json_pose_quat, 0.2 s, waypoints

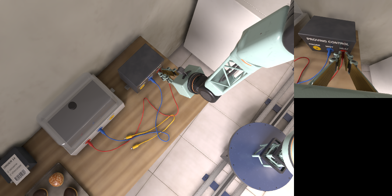R 834 228 55, 68 -1 -73, -1 -100 0, 12. Camera 614 584 1085, 18 -19 -97, -73 -68 0
{"arm": {"position": [0.834, 0.228, 0.055], "rotation": [0.002, 0.930, -0.003, 0.368], "gripper": 0.012}}

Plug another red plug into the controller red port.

{"arm": {"position": [0.848, 0.228, 0.057], "rotation": [0.000, 0.924, -0.003, 0.383], "gripper": 0.000}}
